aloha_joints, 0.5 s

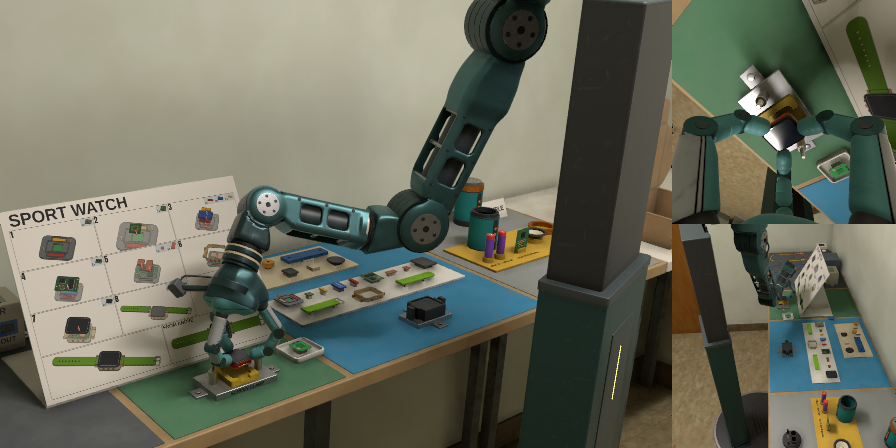R joints -49 15 89 29 -77 132, 324 364 42, 0 0 -100, 13 -99 0, 38, tips 0 -26 137, 22 13 137, -26 15 137. Torso joints 779. Base. Camera -474 1323 694, 51 -80 -32, -83 -56 5
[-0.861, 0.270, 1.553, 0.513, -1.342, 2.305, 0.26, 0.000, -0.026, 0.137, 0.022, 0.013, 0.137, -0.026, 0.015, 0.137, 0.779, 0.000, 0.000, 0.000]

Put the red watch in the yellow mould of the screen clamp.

[-0.858, 0.266, 1.480, 0.519, -1.272, 2.276, 0.16, 0.000, -0.021, 0.134, 0.017, 0.013, 0.134, -0.018, 0.009, 0.132, 0.779, 0.000, 0.000, 0.000]
